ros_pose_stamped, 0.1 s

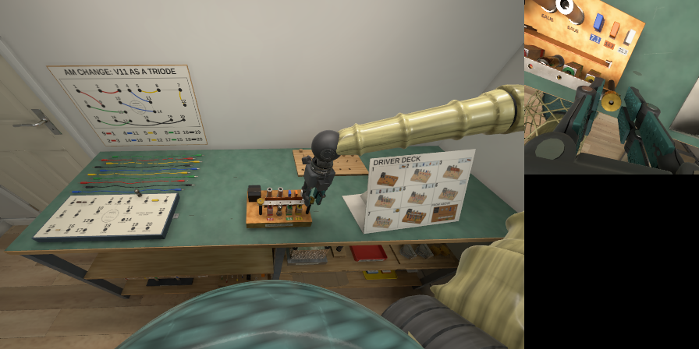R 503 -274 146, 0 0 -100, -5 -100 0, 31. Base. Camera 130 -16 680, 69 -13 -71, -19 -98 0
pose: {position: {x: 0.5033, y: -0.2735, z: 0.1460}, orientation: {x: 1.000, y: -0.027, z: 0.000, w: 0.001}}
gripper: {position: 0.0308}
base: {forward: 0.0000, left: 0.0000, turn_left: 0.000}

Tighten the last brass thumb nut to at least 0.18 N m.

pose: {position: {x: 0.5035, y: -0.2741, z: 0.1457}, orientation: {x: 0.982, y: 0.190, z: 0.000, w: 0.001}}
base: {forward: 0.0001, left: 0.0001, turn_left: 0.000}
